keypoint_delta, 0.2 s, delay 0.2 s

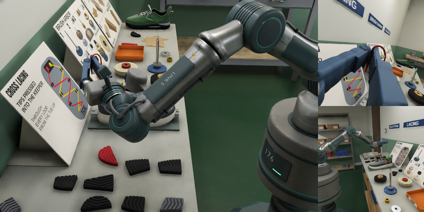R -180 380 810, -49 -23 84, 85 6 52, 3. Base. Camera 1502, 1 54 84, 100 -2 0

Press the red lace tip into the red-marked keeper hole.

R514516494550541533546539520
